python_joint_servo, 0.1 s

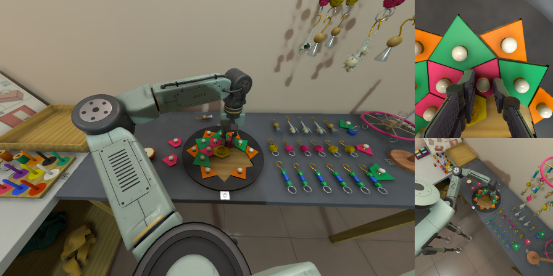R joints -31 108 81 111 -110 -91 -64, 623 -204 39, 0 0 -100, -30 -96 0, 25. Torso joints 608. Base. Head -13 45. Camera 236 -19 461, 69 -16 -70, -23 -97 0
arm.servo_j([-0.544, 1.884, 1.417, 1.936, -1.917, -1.595, -1.119])
arm.gripper.move(0.025)
torso.move(0.608)
base.move(0.000, 0.000, 0.000)
head.move(-0.234, 0.780)

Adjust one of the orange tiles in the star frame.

arm.servo_j([-0.558, 1.923, 1.372, 1.954, -1.970, -1.612, -1.131])
